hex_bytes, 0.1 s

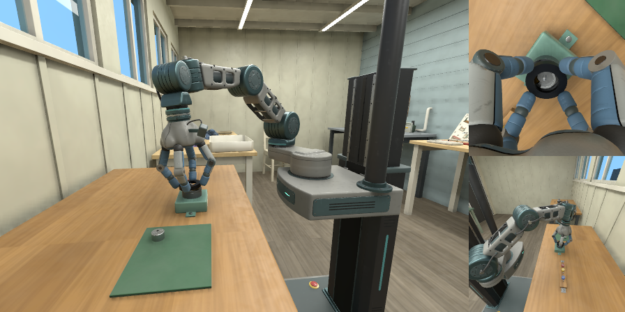R -122 179 550, 10 99 1, -99 10 3, 54, tips 0 -36 157, 35 0 157, 0 36 157, -37 0 157. Base. Camera 250, 0 20 98, 100 1 0

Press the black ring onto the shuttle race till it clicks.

7FC7F780C800800800C1B800800800800800800800800800800800800800800800
